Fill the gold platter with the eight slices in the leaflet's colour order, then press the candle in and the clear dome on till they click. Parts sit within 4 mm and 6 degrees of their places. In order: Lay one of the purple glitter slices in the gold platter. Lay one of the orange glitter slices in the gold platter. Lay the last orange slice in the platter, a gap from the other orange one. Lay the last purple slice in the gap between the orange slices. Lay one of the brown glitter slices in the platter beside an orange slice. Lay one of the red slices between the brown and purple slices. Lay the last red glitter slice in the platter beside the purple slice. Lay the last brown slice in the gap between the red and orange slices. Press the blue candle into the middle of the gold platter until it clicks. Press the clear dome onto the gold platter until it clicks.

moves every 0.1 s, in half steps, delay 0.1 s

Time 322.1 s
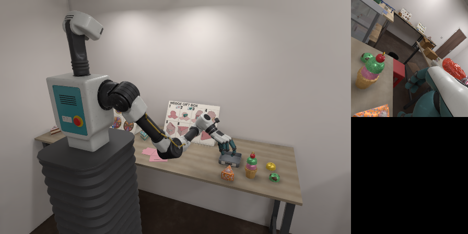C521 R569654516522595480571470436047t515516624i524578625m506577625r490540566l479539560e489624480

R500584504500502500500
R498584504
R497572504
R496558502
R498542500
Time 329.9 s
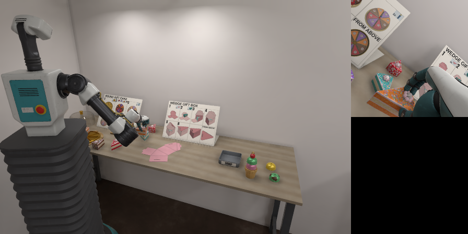C521 R424659624508595529527470592033t515522624i524570625m507571625r490543556l478542551e426616508

B516567557
B516564554
B515560550
B514555546
B512549542
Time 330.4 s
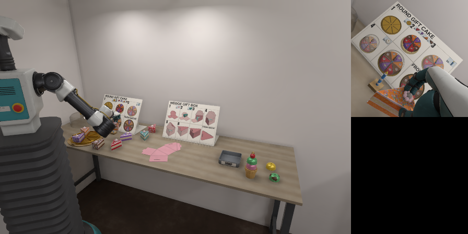C521 R368659644503595530510470595033t515522624i524570625m507571625r490543556l478542551e392616530

B511543536
B509535530
B508527523
B506519517
B503511509
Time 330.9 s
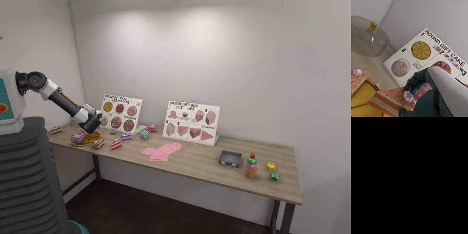C521 R337659650500595530500470595033t515522624i524570625m507571625r490543556l478542551e373615539

hold
hold
hold
hold
hold
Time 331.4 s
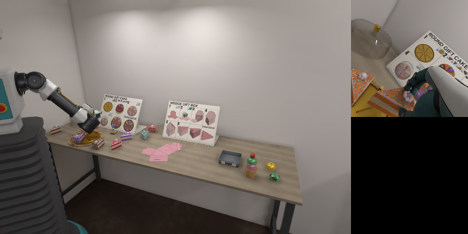C521 R336659649499595530499470595033t515522624i524570625m507571625r490543556l478542551e371616539

hold
hold
hold
hold
R494530501502502498500
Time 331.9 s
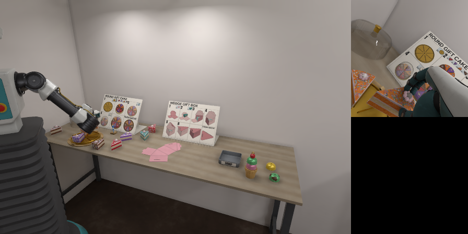C521 R336659649499595530499470595033t515522624i524570625m507571625r490543556l478542551e371616539

R488560501504504498500
R488574501504504498500
R492562501
R496548498
R494536499
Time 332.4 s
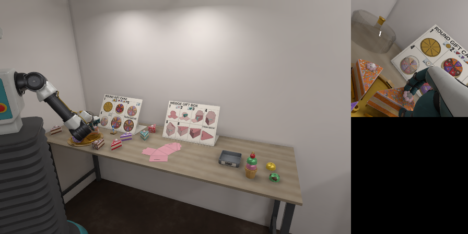C521 R334673650501595532501468595033t515522624i524570625m507571625r490543556l478542551e358626536

R496526498
R496518498
R498508500
R498502500
hold
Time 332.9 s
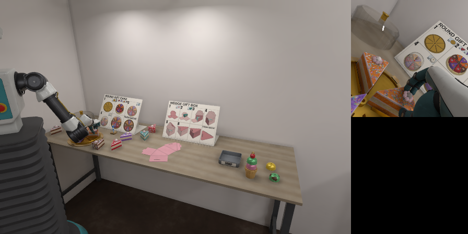C521 R334677650501595532501468595033t515523624i524570625m507571625r490543556l478542551e355628535

hold
R498498500t501510498i499495499m500496499
Rt500499500i500499500m500499500
Rt500498500i500502500m500502500
Rt500496500i500504500m500504500
Rt500495500i500506500m500506500r500499502l500499501
R498492500i500506500m500505500r500496503l500499503
R500466500t500498500i500503500m500502500r500499505l500499503
R508440501498502498500r500499503l501498504
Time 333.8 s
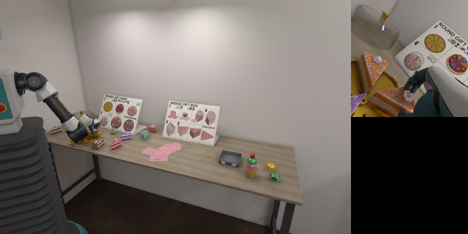C521 R334677650501595532501468595045t515517624i524577625m507577625r490542558l478541552e356628535

R542428501489510495500r500500502l501499505
R580438498479520494500r500501504
R606478481468524498500r500501504
R615518466460526501500l500500502
R621534465456528505500r500500502
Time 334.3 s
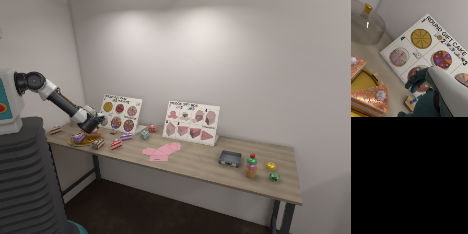C521 R350666647506599516513483598046t515516624i524578625m507577625r490542564l479540559e378608542

R627522483459532509500r500499501
R632494510465538512500
R633474532471544514500r500499501
R633462530478552515500
R628466511480556515500
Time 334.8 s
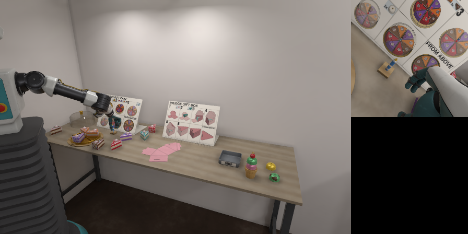C521 R382668646496599486542514590046t515516624i524578625m507577625r490540566l478539560e389584558

R613480486482554514500
R585494474486548514500
R545500476491530509500
R516498486
hold
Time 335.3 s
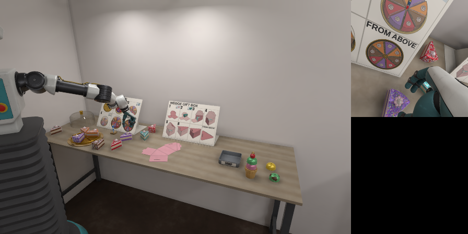C521 R403666644478595479569530566046t515516624i524578625m507577625r490540566l478539560e389579562

hold
hold
R498496498
R500500498
R500524498
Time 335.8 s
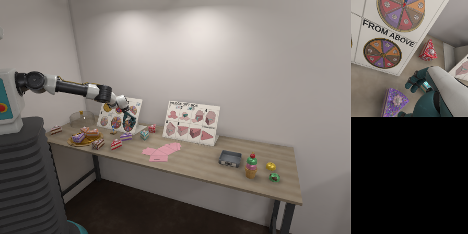C521 R403666644479595479569530566046t515516624i524578625m507577625r490540566l478539560e389580562

R500550496
R496560497
R496550497
R496536498
R498524498
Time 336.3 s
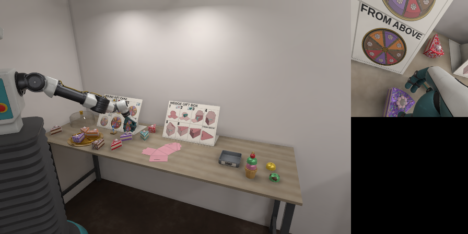C521 R403677644478595479568530566046t515516624i524578625m507577625r490540566l478539560e381598561

R498512498
hold
hold
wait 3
R496492498
hold
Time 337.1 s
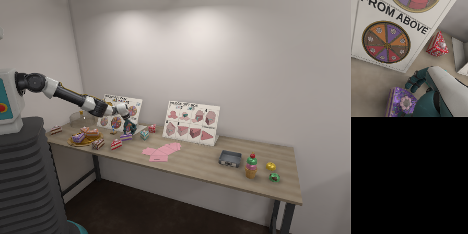C521 R403680644479595479569530566046t515516624i524578625m507577625r490540566l478539560e379600561

hold
hold
Rt500506500i499494500m500494500
R498496496t500512500i499488500m500488500
Rt500512500i500488500m500488500
Rt500503500i500498500m500499500
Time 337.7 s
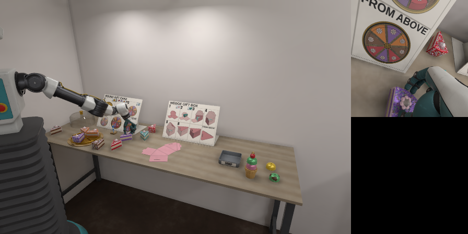C521 R403680643479595479569530566034t515521625i524571626m507571626r490540566l478539560e380599560

Rt501508498i500498499m499498498r500500499l500500499
Rt502516496i499495498m499495497r500500497l501500497
Rt502521494i499490497m499490496
Rt502519495r500500497l501500497
Rt501520495i499488497m500489497r500500497l501500498
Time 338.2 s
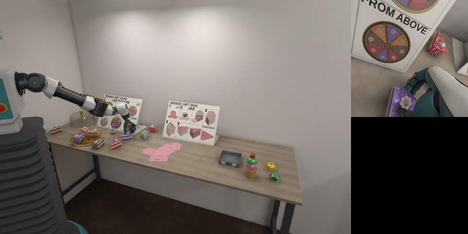C521 R402680643479595479569530566032t515523624i524571625m506570625r490540563l479539557e380599560

Rt501516496i499490498m500491498r500500497l500500498
Rt501513497i499491498m500493498r500500497l500500498
Rr500500497l500500498
Rt501514497l500501498
R496494498r500501498l500501498
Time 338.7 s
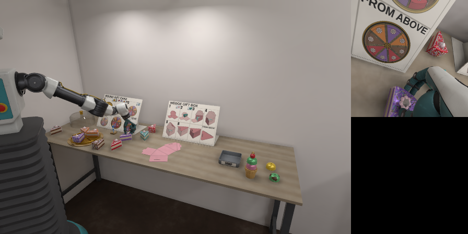C521 R403680643479595479569530566032t515522624i524570625m506570625r491540559l479540554e380599560

R496490498
R498480498
R498468500r499501499l500501499
R489450505500498500500
R473436511498496498500
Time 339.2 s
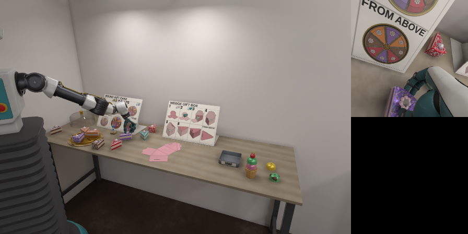C521 R402677643479595479569530566032t515522624i524570625m506570625r490541557l479541552e382596560

R445424525496492497500t500515497r500501499
R418422534493488495500t500517496m500492498
R391434529491486495500t501519495i499490498r500501499
R377450515489484495500t501521495i498489498m500490497r500501499
R370460506492482497500t502520495
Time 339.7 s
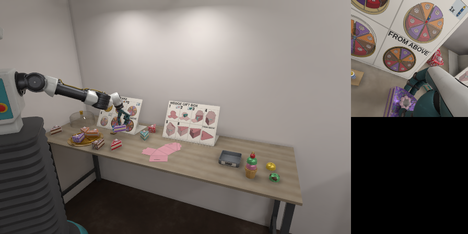C521 R385660649484595473564531571032t515523624i524570625m507570626r490542556l478541551e382593564

R370462510496480498500
R373468519502478502500i499489497
R373478532509476505500
R374486539513478505500t501517496i499490498m499492497
R374494543511480505500t501514497i499492498m499493498
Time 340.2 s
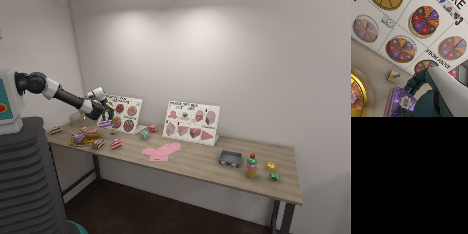C521 R355653654489595472550530581032t515523624i523570626m507569626r490543556l478541551e363612569

R378502541507484505500
R380510539503484506500
R399522528498488504500
R422528518496490502500
R459522507
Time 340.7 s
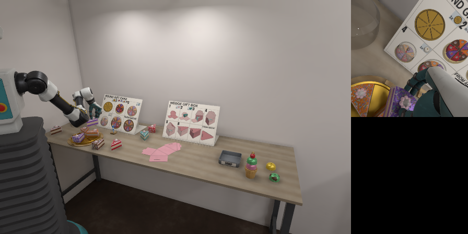C521 R329655663488596474539528588032t515523624i523570626m506569626r490543556l478541551e339622576

hold
R500498498
hold
hold
hold
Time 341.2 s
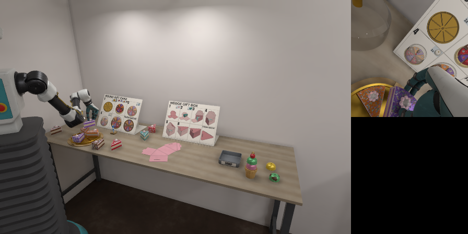C521 R324659664489595473537530588032t515523624i523570626m506569626r490543556l478541551e332623578

R500528502500494500500
R503560506502490498500
R502574504
R500564500t500516496i499491498m500492497
R500546496t500518496i499490498m500491497
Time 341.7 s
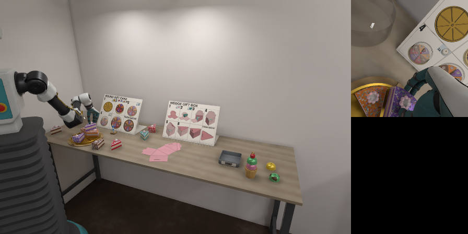C521 R324668665491596472533529590032t515523624i523570626m506569626r490543556l478541551e331624576

R497534492500500500500t500516496i499491498m500492497
R497524492t501514497i499492498m500493498
R497520494
hold
hold
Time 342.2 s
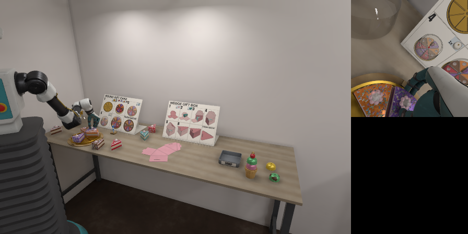C521 R324677664491596472533529590032t514522624i523570625m506569626r490543556l478541551e329626575

Rt501517496
R500500500t501519495i499491498m500492497
Rt501521495i499490498m500491497
hold
R498498498t501511498i500495499m500496499
R498496498t501500500i500501500m499500500
Rt500498500i500503500m500502500
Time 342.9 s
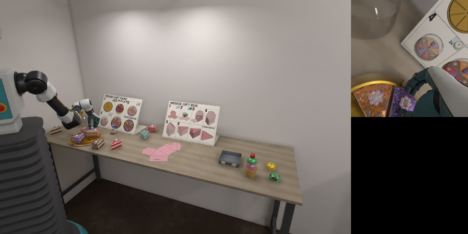C521 R324677664491596472533529590033t514521624i523569625m506569625r490543556l478541551e329626575

Rt500496500i500504500m500504500
Rt500495500i500506500m500508500r500499502l500499502
Ri500505500m500507500r500497503l500499504
R500480498t501498500m500504500r500498506l500499503
R498454498500498500500t501500500r500499504l501499505
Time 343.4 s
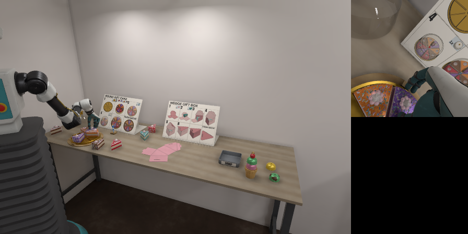C521 R324677664491596472533529590046t514516624i523576625m506577625r490541558l478540554e329626575

R483432512508486501500l501499504
R454428536518466500500r500500502l501499504
R421444544524446501500r500500502l500500502
R395470531520434502500r500500502
R382492508518428502500r500500502
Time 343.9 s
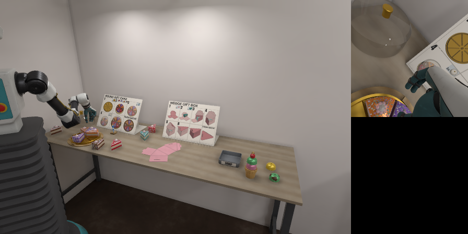C521 R314664671496598482509519598046t515516624i523577625m506577625r490540563l479539559e327625577

R378502489518428502500r500500502
R373502481523430505500r500500502
R369500480525432509500
R362498489526434513500
R363500499524440515500
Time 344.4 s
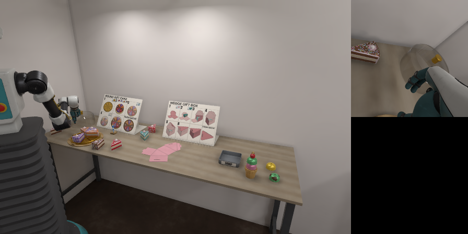C521 R280665670498600500447498585046t515516624i523577625m506577625r490540566l478539559e311628573

R362500511524448519500
R363500519525458521500
R371498520523466521500
R389496517519474520500
R425494511514484514500
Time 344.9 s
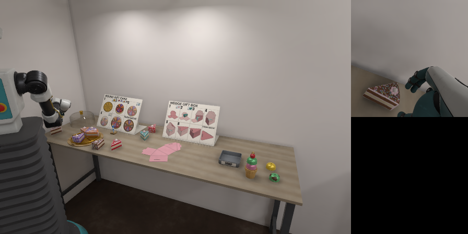C521 R248665674480597515423474559046t515516624i523577625m506577625r490540566l478539559e297624577

R464496504507492509500
R490498499502498504500
hold
hold
hold
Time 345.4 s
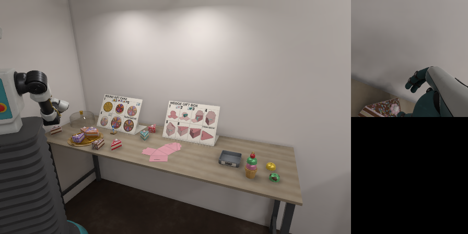C521 R243665675475595518422470555046t515516624i523577625m506577625r490540566l478539559e295622579

hold
hold
R500498496
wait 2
R502526500
R504554502500502500500
R506564501
R502550502
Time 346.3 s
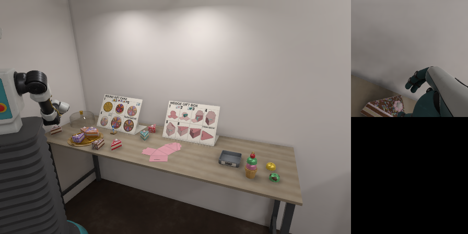C521 R244673675475595517423470556046t515516624i523577625m506577625r490540566l478539559e296622580

R500534500
R500524496
R500512496
hold
hold
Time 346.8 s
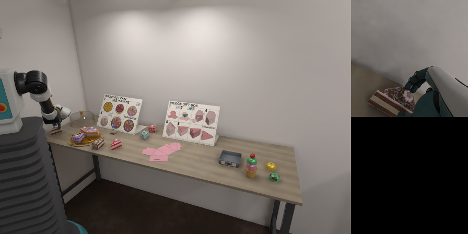C521 R244680676475595517423470556046t515516624i523577625m506577625r490540566l478539559e295620581

hold
R500498496t500506500i500494500m500494500
R500500496t500512500i500488500m500488500
Rt500512500i500488500m500488500
Rt500500499i500500499m500499500
Rt501508498i500498499m500498498r500500499l501500499
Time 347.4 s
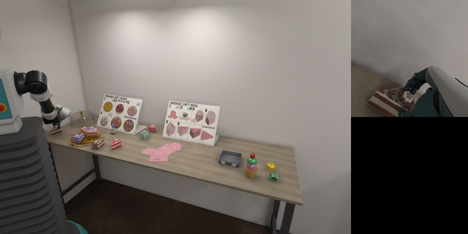C521 R244680676475595518423469556035t515521625i524570626m506572626r490540566l478539559e295620581

Rt501516496i499494498m500495497r500500497l501500497
Rt502519495i499490498m500491497
Rr500500497
R500500496t502518495i499488497m500489497r500500497l500500498
R500496496l500500498
R500486496r500500497l500501498
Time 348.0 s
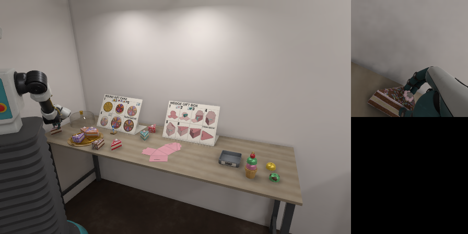C521 R244680676475595518423469556033t515523624i524571625m507572625r490540562l479539556e295621581

R502470496t501519496r500500497l501501498
R510448497500506500500
R526432495500514500500i498490498m499491498r500501498l500501498
R555420489500528500500
R585418484498542500500
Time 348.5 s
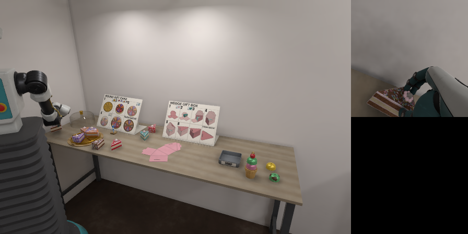C521 R246672675476595519425470559033t515523624i524570625m507571625r491540558l479541553e297623577

R608432475494554499500t502519495r499501499l500501499
R617448470491560495500
R620460463491564493500
R620464459491566493500r500501499
R619468453493564495500
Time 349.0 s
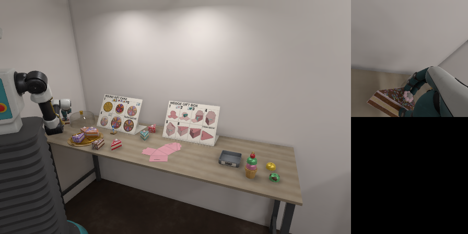C521 R275656669489597523462475589033t515523624i524570625m506571625r490542557l478542551e309634560

R621474449498566496500
R620482445500566498500
R620490443500566498500
R617496435502566496500
R612502428503568496500
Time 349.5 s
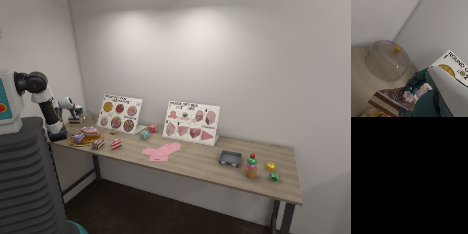C521 R301652658501597523508477597033t515523624i524570625m506571625r490542556l478542551e319637550

R603512419505570495500
R595520416505570495500
R581530422505562493500
R565532436505552493500
R538524461503532496500
